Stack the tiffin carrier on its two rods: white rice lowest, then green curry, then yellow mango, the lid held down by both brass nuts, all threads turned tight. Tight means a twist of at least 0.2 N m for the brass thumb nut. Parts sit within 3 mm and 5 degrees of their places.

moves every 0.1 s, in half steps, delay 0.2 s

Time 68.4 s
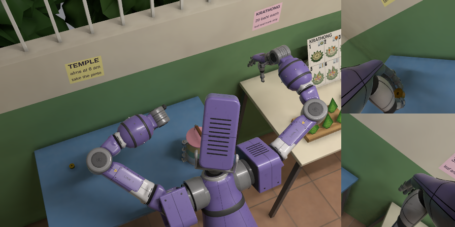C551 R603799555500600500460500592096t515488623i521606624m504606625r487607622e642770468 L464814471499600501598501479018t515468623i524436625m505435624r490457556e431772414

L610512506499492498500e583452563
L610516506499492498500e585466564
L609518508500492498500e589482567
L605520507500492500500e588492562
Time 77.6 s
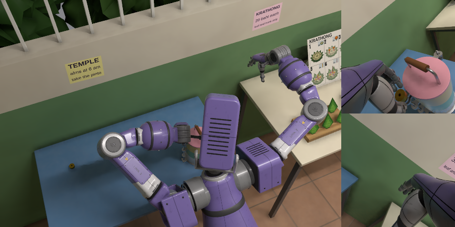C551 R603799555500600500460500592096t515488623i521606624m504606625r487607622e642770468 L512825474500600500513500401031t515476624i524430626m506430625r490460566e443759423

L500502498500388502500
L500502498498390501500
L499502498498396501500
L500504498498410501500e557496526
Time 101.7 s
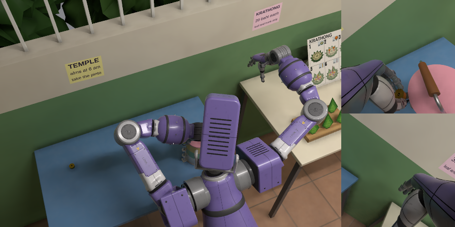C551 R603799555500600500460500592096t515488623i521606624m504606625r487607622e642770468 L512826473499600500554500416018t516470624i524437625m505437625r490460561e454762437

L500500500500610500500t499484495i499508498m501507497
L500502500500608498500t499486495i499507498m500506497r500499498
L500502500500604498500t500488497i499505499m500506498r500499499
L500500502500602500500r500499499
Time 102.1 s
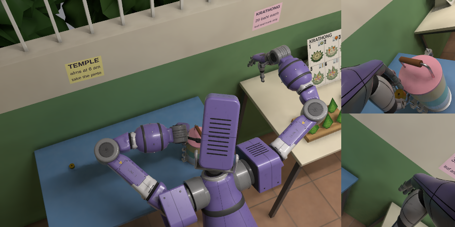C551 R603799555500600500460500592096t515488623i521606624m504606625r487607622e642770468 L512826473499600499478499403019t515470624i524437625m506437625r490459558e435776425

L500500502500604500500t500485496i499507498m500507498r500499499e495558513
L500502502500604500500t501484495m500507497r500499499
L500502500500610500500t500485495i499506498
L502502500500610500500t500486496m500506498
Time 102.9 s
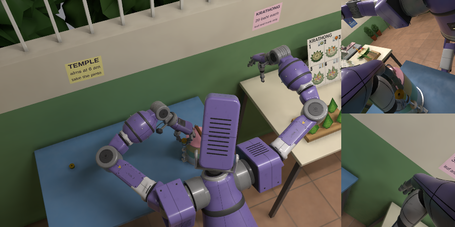C551 R603799555500600500460500592096t515488623i521606624m504606625r487607622e642770468 L512826474501600500400501507019t516471624i524437625m506437625r490457556e436797433

L502500499499612504500t499485495e580478562
L502500499501614504500e577446549
Re500500500 L502502499501614502500e572418534
L502500500501602502500e565418522
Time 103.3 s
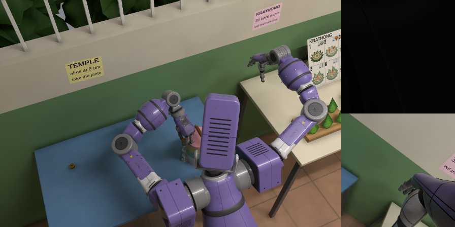C551 R603799555500600500460500592096t515488623i521606624m504606625r487607622e642770468 L512826474501600500444501583019t516471624i524437625m507437625r490457556e451796447

L502500500501586504500t499483495i499507498m499507497e558430514
L500500498501560504500t499482495i498508498e541452508
L500500498499530504500t499482494i498509497m500508496
hold
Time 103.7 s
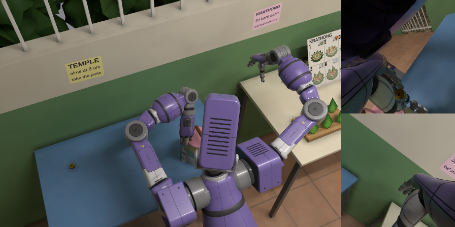C551 R603799555500600500460500592096t515488623i521606624m504606625r487607622e642770468 L512826474501600500512500599019t516471624i524437625m506437625r490457556e463781452

hold
Lt498483495i499508498m500507498
Lt499492498i500504499m500503499
Lt501500500i499500500m499500500
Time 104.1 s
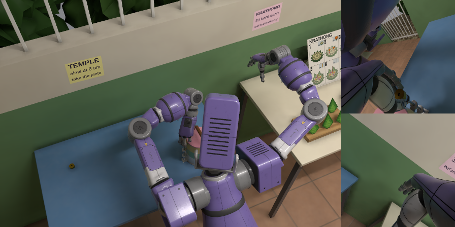C551 R603799555500600500460500592096t515488623i521606624m504606625r487607622e642770468 L512826474501600499525501597019t516471624i524437625m507437624r490457556e466779453

Lt500501500i499499500m500499500
Lt500501500i499498500m500498500
L500500500501500502500t499502500i500498500m500498500
Lt499503500i500497500m500497500
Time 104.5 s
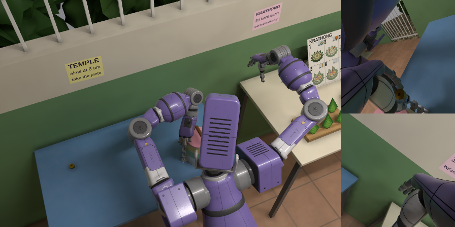C551 R603799555500600500460500592096t515488623i521606624m504606625r487607622e642770468 L512826474501600499525501597021t517472624i524436625m506436625r490457556e466779453

Lt499503500i500497500m500497500
Lm500497500r500501502
Li500498500m500497500r500501505
Lr500502507
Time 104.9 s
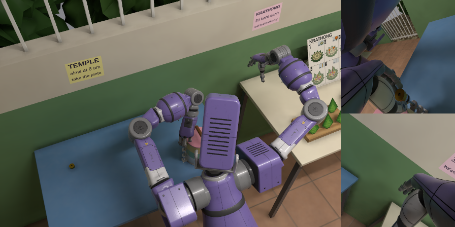C551 R603799555500600500460500592096t515488623i521606624m504606625r487607622e642770468 L512826473500600500525500597029t516476624i523432625m506432625r490457556e466778453

Lr500502506
Lr500501505
hold
Lr500500502
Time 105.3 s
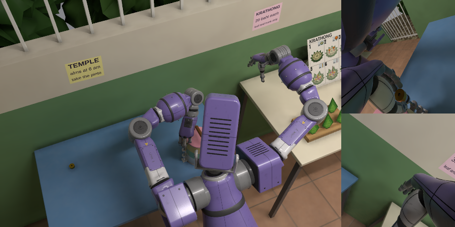C551 R603799555500600500460500592096t515488623i521606624m504606625r487607622e642770468 L512826473500600500525500597031t516476624i523430625m506430625r490460563e466778453

Lt499501500i500499500m500499500
L500490500t499503500i500497500m500497500e503486497
L500476500e504470491
L488466499500490500500e494466484
L467466498500476500500
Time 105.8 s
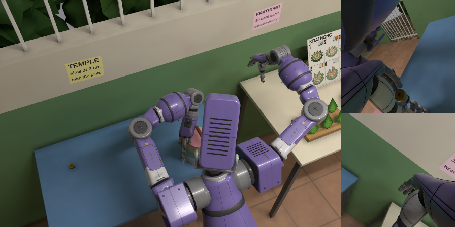C551 R603799555500600500460500592096t515488623i521606624m504606625r487607622e642770468 L512826473500600500525500597033t515477624i523429625m506429625r490460566e466777452

L441470498500458500500
L423478496500446500500
L413482495500436500500e421492442
L411482495500434500500e427490437
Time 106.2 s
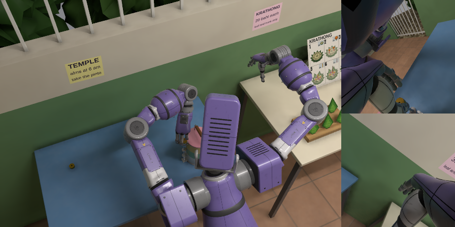C551 R603799555500600500460500592096t515488623i521606624m504606625r487607622e642770468 L506819473500600500509500600037t515479624i523427625m506427625r490460566e461773448

L409482494500432500500e430496434
L409486494500432500500e434506435
L406490496500432500500e438508432
L410498497500434500500e446512433
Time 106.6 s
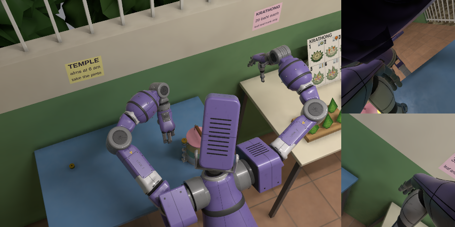C551 R603799555500600500460500592096t515488623i521606624m504606625r487607622e642770468 L488815472500600500463500593037t515479624i523427625m506427625r490460566e445772435

L411508495500432500500e450516434
L409518494500432500500e453518429
L409526494500434500500e459522432
L409534494500432502500e463526433
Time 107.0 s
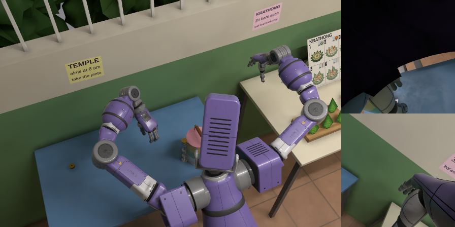C551 R603799555500600500460500592096t515488623i521606624m504606625r487607622e642770468 L469815471500600500423500564037t515479624i523427625m506427625r490460566e433774421

L411542495500432502500e468526437
L411544495500432500500e470536437
L411542495502434500500e474540438
L409542494502432500500
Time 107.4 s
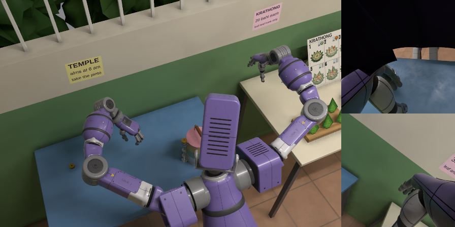C551 R603799555500600500460500592096t515488623i521606624m504606625r487607622e642770468 L450822470500600500402500520037t515479624i523427625m506427625r490460566e426779407

L411542495500432500500
L410544497500432500500
L411542495500434502500
L409542494501432502500
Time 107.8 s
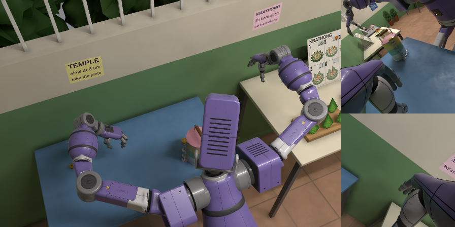C551 R603799555500600500460500592096t515488623i521606624m504606625r487607622e642770468 L431830469501600500404500471037t515479624i523427625m506427625r490460566e421787394

L411542495501432502500e495516460
L411542495500432500500e497512468
L410542497500432500500e500510473
L410544497501432502500
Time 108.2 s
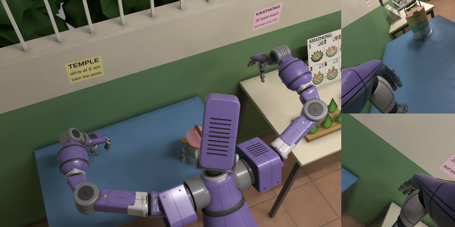C551 R603799555500600500460500592096t515488623i521606624m504606625r487607622e642770468 L412839468500600500429500429037t515479624i523427625m506427625r490460566e420791385

L411542495501434502500
L411542495501434502500
L413542495500432502500
L412542497500432502500
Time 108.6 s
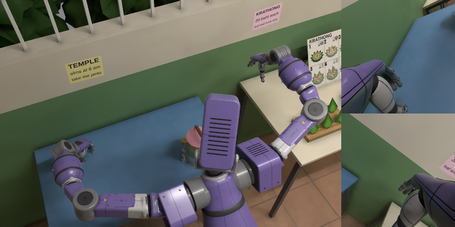C551 R603799555500600500460500592096t515488623i521606624m504606625r487607622e642770468 L393848466500600500471500404037t515479624i523427625m506427625r490460566e420794381

L426534499501444502500e499500512
L449526500501462502500e499496512
L473512502501478502500
L489506502
